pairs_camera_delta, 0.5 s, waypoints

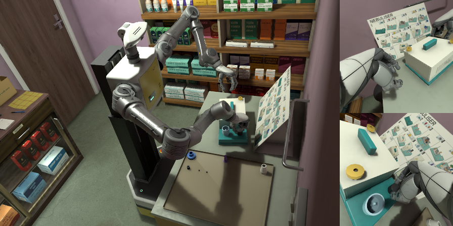R 375 91 1484, 18 75 64, 92 -36 17, 14, tips 15 30 134, 17 71 135, 7 49 68, -11 46 60. L 356 -151 1711, 11 94 33, -87 -6 48, 31, tips 15 -27 134, 26 -74 135, 7 -74 135, -11 -44 71. Base. Camera 1168, -18 -74 -65

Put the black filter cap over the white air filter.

R: position x=+0 y=+0 z=+0 grip=+4 thumb thumb_x=-1 thumb_y=-4 thumb_z=+0 index index_x=+0 index_y=+5 index_z=+0 middle middle_x=+0 middle_y=+0 middle_z=+0 ring ring_x=+0 ring_y=-1 ring_z=+1 | L: position x=+0 y=+0 z=+0 thumb thumb_x=+0 thumb_y=+0 thumb_z=+0 index index_x=+0 index_y=+0 index_z=+0 ring ring_x=+0 ring_y=+0 ring_z=+0 | base forward=+0 left=+0 turn_left=+0.0
